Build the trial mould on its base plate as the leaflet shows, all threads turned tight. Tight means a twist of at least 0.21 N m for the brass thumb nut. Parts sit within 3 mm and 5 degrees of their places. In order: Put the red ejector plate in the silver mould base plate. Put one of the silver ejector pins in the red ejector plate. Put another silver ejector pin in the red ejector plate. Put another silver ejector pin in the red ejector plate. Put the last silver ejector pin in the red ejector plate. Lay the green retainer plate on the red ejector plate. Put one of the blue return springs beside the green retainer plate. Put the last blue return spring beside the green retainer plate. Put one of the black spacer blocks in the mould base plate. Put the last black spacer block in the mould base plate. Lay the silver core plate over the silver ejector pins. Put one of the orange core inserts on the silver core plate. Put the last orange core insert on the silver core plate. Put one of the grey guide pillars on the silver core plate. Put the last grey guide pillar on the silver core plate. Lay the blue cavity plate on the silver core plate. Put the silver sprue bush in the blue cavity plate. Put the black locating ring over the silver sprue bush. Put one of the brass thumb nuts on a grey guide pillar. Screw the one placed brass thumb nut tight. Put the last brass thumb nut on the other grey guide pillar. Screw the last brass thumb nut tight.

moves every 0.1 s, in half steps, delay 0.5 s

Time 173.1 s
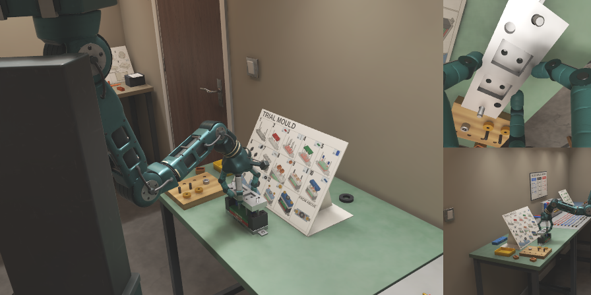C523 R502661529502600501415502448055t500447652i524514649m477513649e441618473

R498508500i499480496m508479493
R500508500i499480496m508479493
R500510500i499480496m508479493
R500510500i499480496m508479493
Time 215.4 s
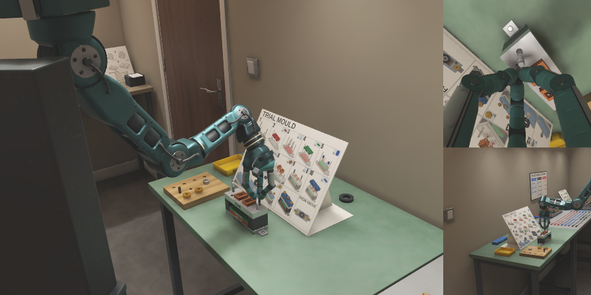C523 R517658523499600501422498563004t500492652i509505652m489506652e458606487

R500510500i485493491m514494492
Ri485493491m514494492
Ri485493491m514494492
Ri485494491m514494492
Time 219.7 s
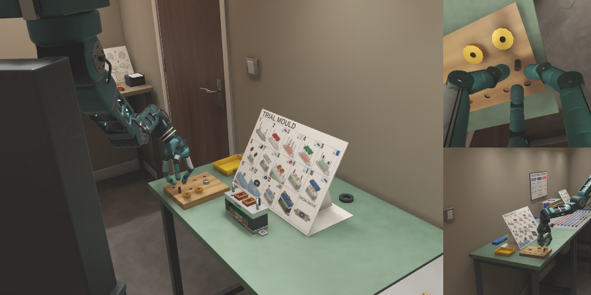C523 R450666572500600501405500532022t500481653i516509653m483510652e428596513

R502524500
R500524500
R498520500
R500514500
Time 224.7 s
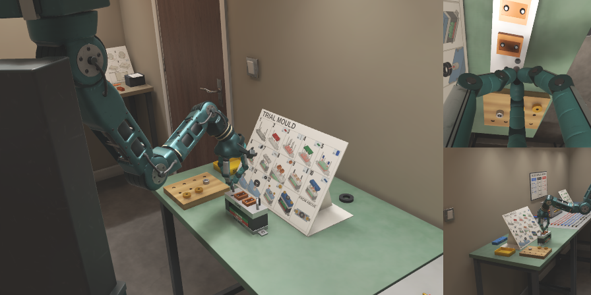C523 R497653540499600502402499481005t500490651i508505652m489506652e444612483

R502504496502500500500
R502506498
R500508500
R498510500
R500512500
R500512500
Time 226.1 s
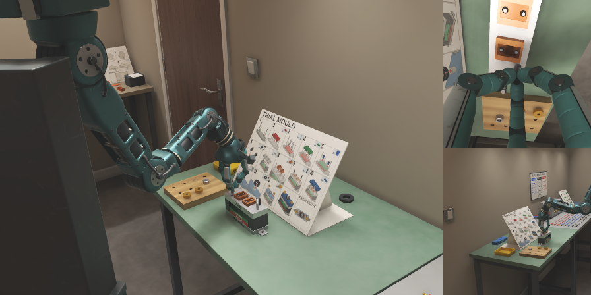C523 R497658540499600503402499481005t500490651i508505652m489506652e444613482

R502500502
hold
R502500502
hold
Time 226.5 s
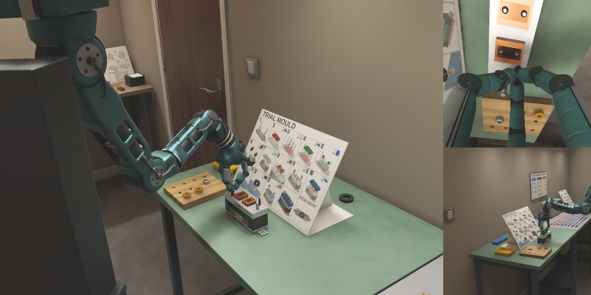C523 R497659540499600503402500481004t500490651i508505652m489506651e443613482

hold
hold
R500494500
R500488500
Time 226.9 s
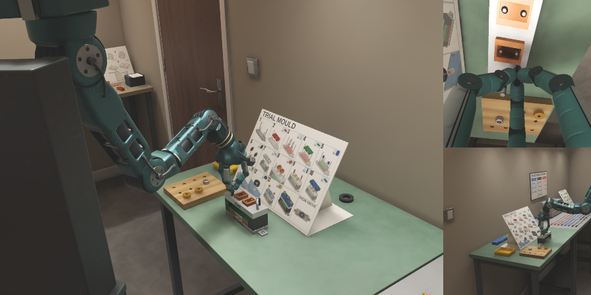C523 R497659540499600503402499481005t500490651i508505652m489506651e444613482

R500480500
R500476500
R500476500
R500482500
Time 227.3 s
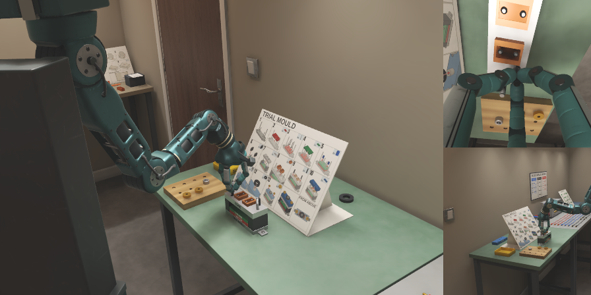C523 R497659540499600503402499481005t500490651i508505652m489506651e443613482

hold
hold
R500500500
hold
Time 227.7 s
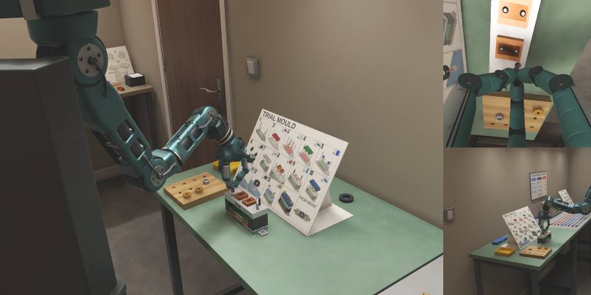C523 R497654540499600503402499481005t500490651i508505652m489506651e444613482

hold
Ri487494493m513491492
hold
R500502498
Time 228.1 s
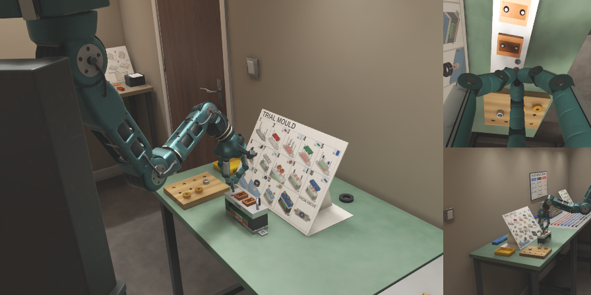C523 R497653540499600503402499481005t500490651i508505652m489506651e444613483

R500506498
R500508498i487494493m514491492
R500510500i487494493m514491492
R500512500i487494492m514491491
R500512500i487494492m514491491
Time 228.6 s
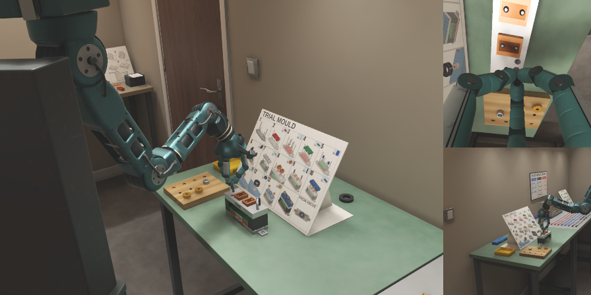C523 R497653540499600503402499481005t500490651i508505652m489506651e444613482

R500512500i487494492m514491491
R500512500i487494493m513491492
R500512500i487494492m513491491
R500510500i487494492m514491491
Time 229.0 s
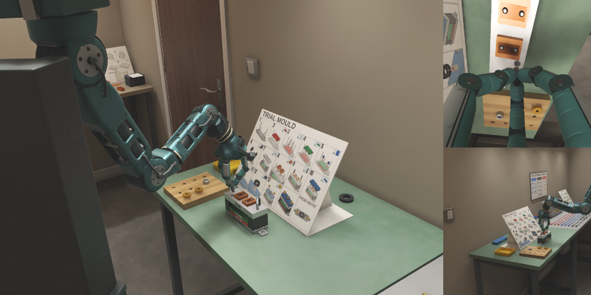C523 R497655540499600503402499481005t500490651i508505652m489506652e444613482

R500510500i487494492m514491491
R500512500i487494493m513491492
R500512500i487494493m513491492
R498516498t499508496i487494493m513491492
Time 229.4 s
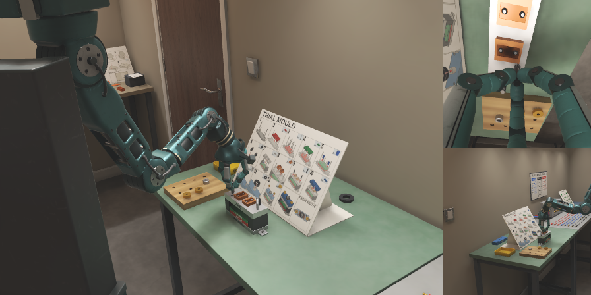C523 R497657540499600503402499481005t500490651i508505652m489506652e444613482

R498520498i487494493m513491492
R502500502t499508497i487494493m513491492
R502496502t499508497i487494493m513491492
Rt499509496i486494492m513491492
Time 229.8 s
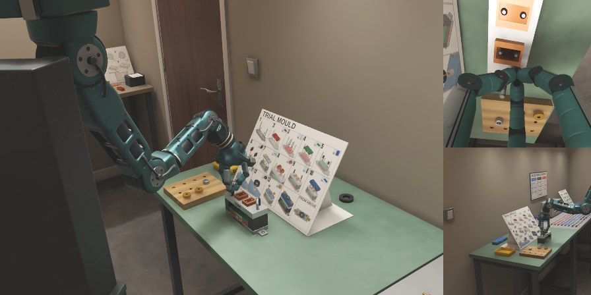C523 R497659540499600503402500481004t500490651i508505652m489506652e443613481

Rt499509496i486494492m513491492
Rt499508496i486494492m513491492
Rt499508495i486494492m513491491
R500498500t499507496i489495494m512492493
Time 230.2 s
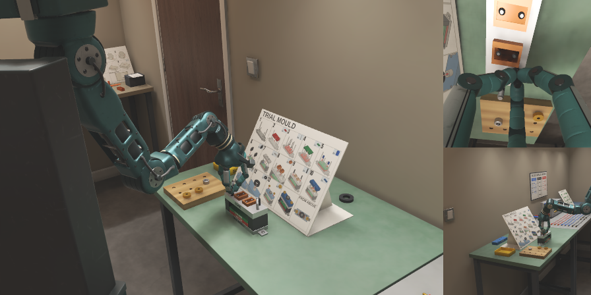C523 R497659540499600503402499481005t500490652i508505652m489506652e443613481

R500494500t499505497i491497495m510493494
R500486500i491497495m510493494
R500478500i491497495m510493494
R500472500i491497495m510493494
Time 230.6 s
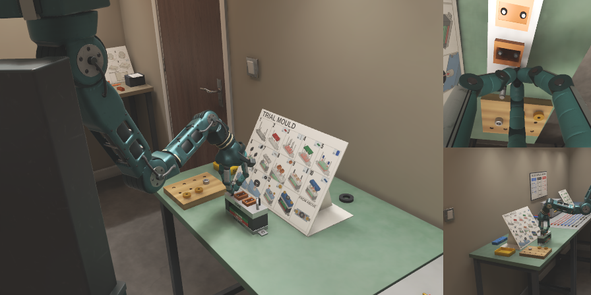C523 R497659540499600503402499481005t500490652i508505652m489506652e443613481

R500476500i491497495m510493494
R500484500i491497495m510493494
R500492500t499506498i491497496m510493494
Rt499506498i491497496m510493494
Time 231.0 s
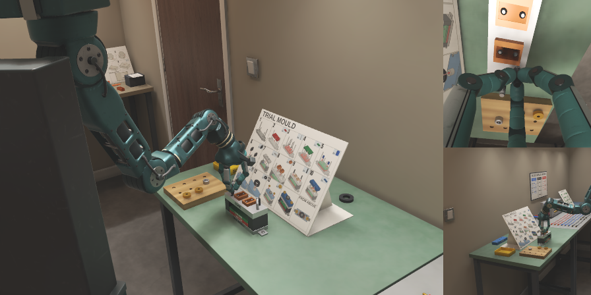C523 R497657540499600503402499481005t500490652i508505652m489506652e444613482

Rt499506497i491497495m510493494
Rt499506497i490496495m510493494
Rt499506497i490496495m510493494
Rt499506497i491497495m510493494
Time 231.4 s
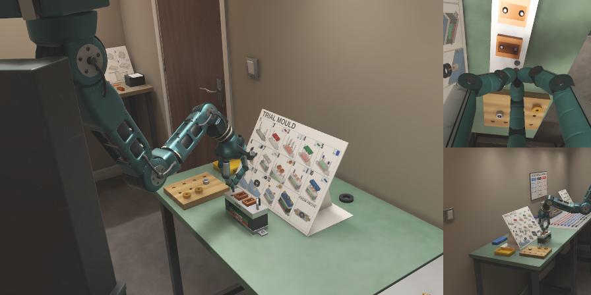C523 R497653540499600503402500481005t500490652i508505652m489506652e444613482

R500504502t499506497i491497495m510493494
R500508502t499506497i491497495m510493494
R500510500t499506497i491497495m510493494
R500510500t499506497i491497495m510493494
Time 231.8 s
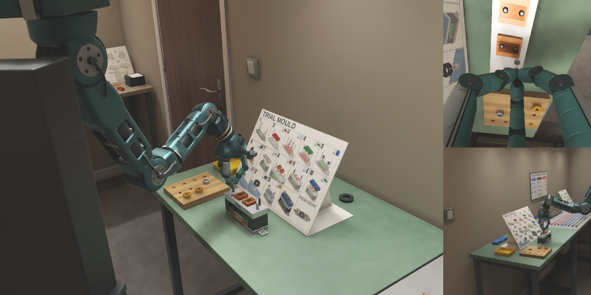C523 R497653540499600503402499481005t500490652i508505652m489506652e444613482

R500510500t499506497i491497495m510493494
R500510500t499506497i491497495m510493494
R500512498t499506497i491497496m510493494
R500512500t499506497i491497496m510493494
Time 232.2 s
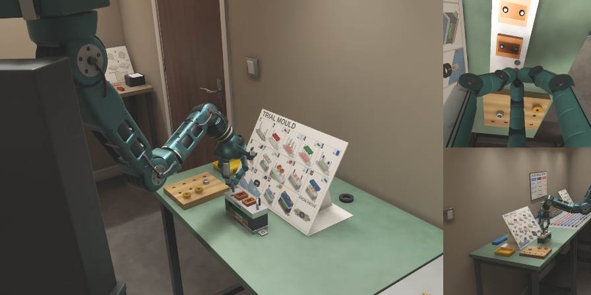C523 R497654540499600503402499481005t500490652i508505652m489506652e444613482

R500512500500500498500t499506497i491497496m510493494
R500510500t499506497i490497495m510493494
R498510500t499506497i490497495m510493494
R500510500t499506497i490497495m510493494
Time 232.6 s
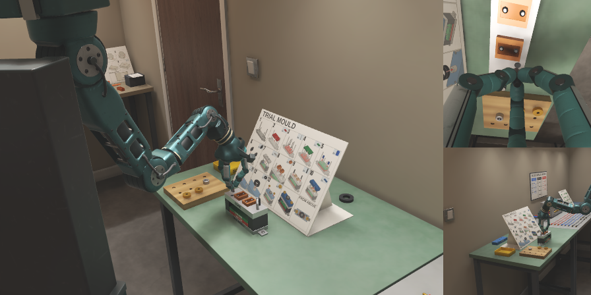C523 R497656540499600503402499481005t500490652i508505652m489506652e444613482

R500512500t499506497i491497495m510493494
R500512500t499506497i491497495m510493494
R500516498t499507497i489496495m512492494
R502500500t499508496i487495493m513491492
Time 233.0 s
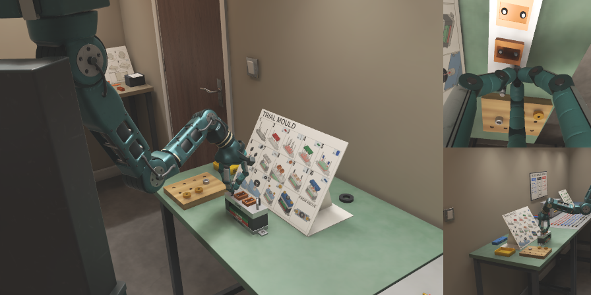C523 R497659540500600503402500481005t500490652i508505652m489506652e443613481

Rt499508496i487495493m513491492
R502498502t499508496i487495493m513491492
Rt499508496i487495493m513491492
Rt499508496i487495493m513491492
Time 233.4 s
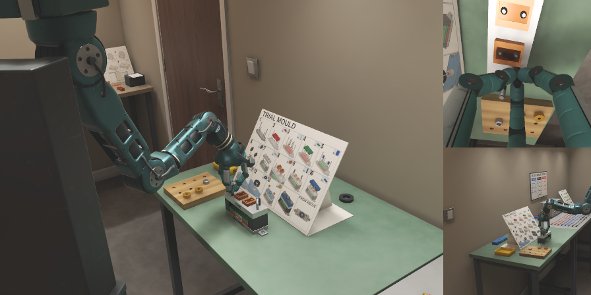C523 R497660540500600503402501480005t500490652i508505652m489506651e443613481

Rt499508496i487495493m513491492
R498498498t499506497i491497496m510493494
R500494500t499506497i491497496m511493494
R500486500t499506497i490497495m511493494
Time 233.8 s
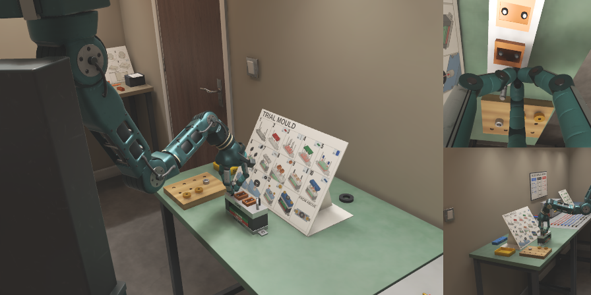C523 R497660540500600503402500481005t500490652i508505652m489506652e443613481

R500480500t499506497i490497495m511493494
R498480500t499506497i490497495m511493494
R498484500t499506497i490497495m511493494
R500490500t499506497i490497495m511493494
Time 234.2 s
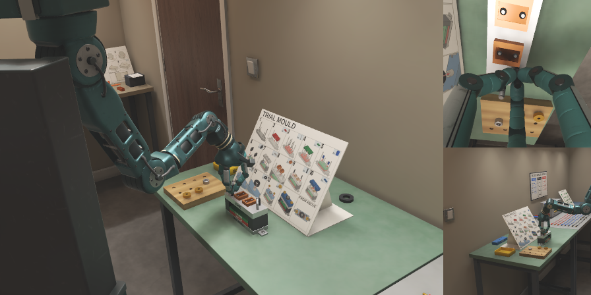C523 R497659540500600503402500481005t500490652i509505652m489506652e443613481

Rt499506497i490497495m511493494
Rt499506497i490497495
Rt499506497i490497495
Rt499506497i490497495m511493493
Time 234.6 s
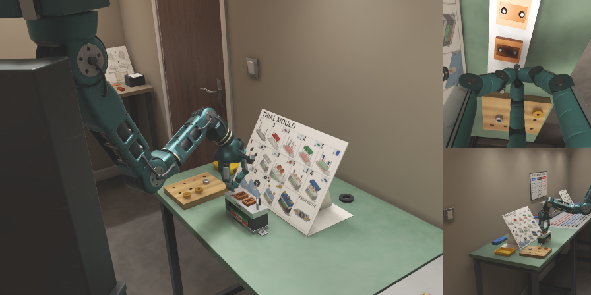C523 R497655540500600503402500481005t500490652i509505652m489506652e443613482

R500502500496500502500t499506497i490497495m511493493
R500504502492500504500t499506497i490497495
R502508504490500506500t499506497i490497495m511493494
R502512504488500508500t499506497i490497495m511493494
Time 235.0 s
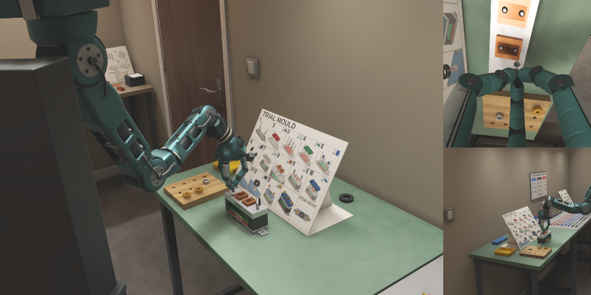C523 R497655540500600503402500481005t500490652i509505652m489506652e443613482

R500512502490500506500t499506497i490497495m511493494
R500510502t499506497i490497495m511493494
R500508500t499506497i490497495m511493494
R500506498t499506497i490497495m511493494
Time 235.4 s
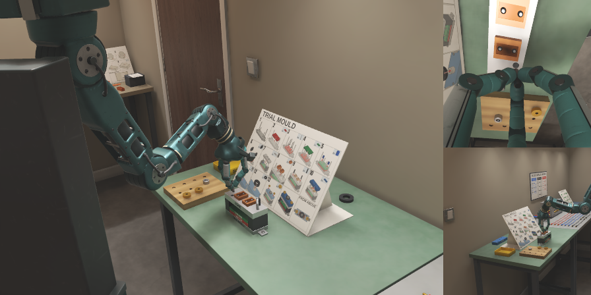C523 R497656540496600497402496481005t500490652i509505652m489506652e445612484

R500504498t499506497i490497495
R500502500t499506497i490497495
Rt499505497i490497495
Rt499505497i490497495
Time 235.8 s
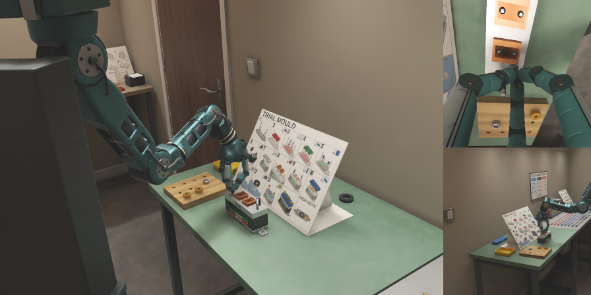C523 R497658540494600493402493481005t500490652i509505652m489506652e446610487

Rt499506497i490497495
Rt499506497i490497495
Rt499506497i490497495
R498498500t499506497i490497495
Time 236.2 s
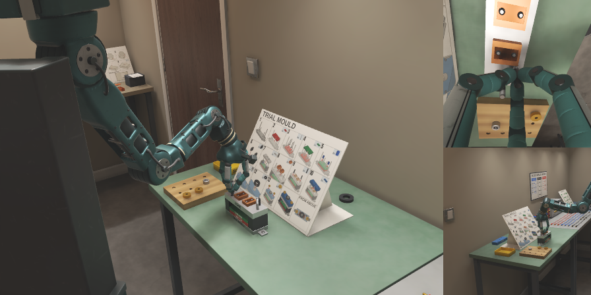C523 R497659540494600494402493481005t500490652i509505652m489506652e446610486

Rt499506497i490497495
Ri490497495
Rt499506498i490497495
Rt499506498i490497495
Rt499506497i490497495
R502500500t499506497i490497495
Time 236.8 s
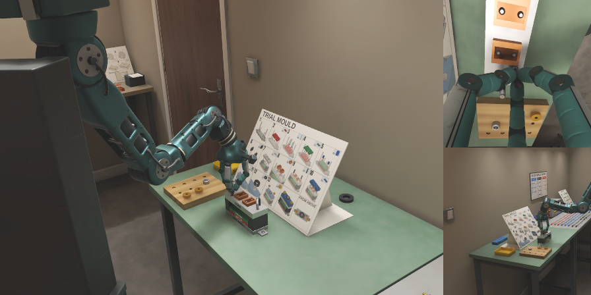C523 R497659540494600494402493481005t500490652i509505652m489506652e446610486

R502502500t499506497i490497495
Rt499506497i490497495
R500502500t499506497i490497495
R500502500t499506497i490497495
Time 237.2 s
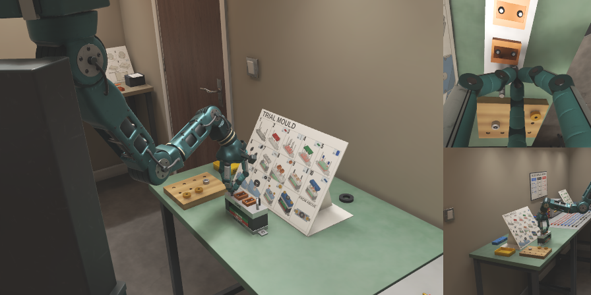C523 R497659540494600494402493481005t500490652i509505652m489506652e446610486

Rt499506497i490497495
Rt499506497i490497495
Rt499506497i490497495
Rt499506497i490497495
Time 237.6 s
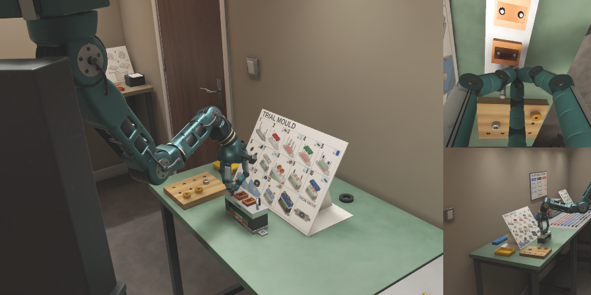C523 R497659540494600494402493481005t500490652i509505652m489506652e446610486

R500502500t499506497i490497495
R500506500t499506497i490497495
R500506500t499506497i490497495
R500506500t499506497i490497495
R500506500t499506497i490497495
R500506498t499506497i490497495
Rt499506497i490497495
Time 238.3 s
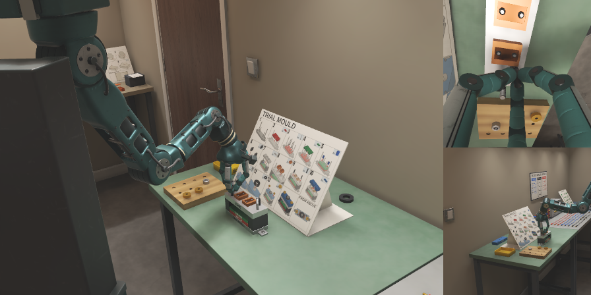C523 R497660540494600494402493481005t500490652i509505652m489506652e446610486

Rt499506497i490497495
R500500500t499506497i490497495
Rt499506497i490497495
Rt499504498i492498496m508495495
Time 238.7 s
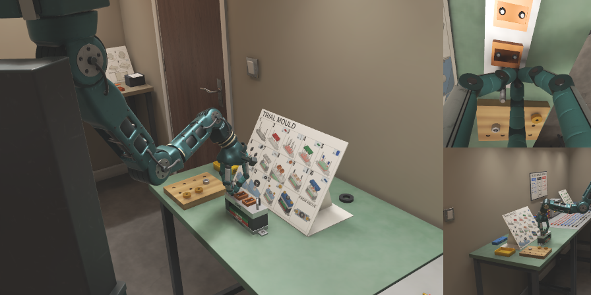C523 R497661540494600494402493481005t500490652i509505652m489506652e446611486

Rt500501500i497499499m503498499
Rt500499500i501500500m499500500
Rt500499500i501501500
Rt500498500i502501500m499501500
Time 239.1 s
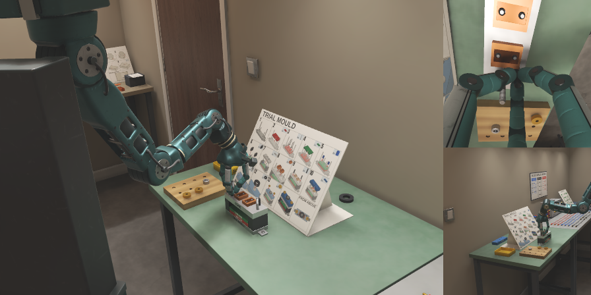C523 R497661540494600494402493481005t500490652i509505652m489506652e446611486

Rt500497500i502501500m498501500
Rt500495500i503502500m497502500
Rt500495500
Rt500495500m500500499
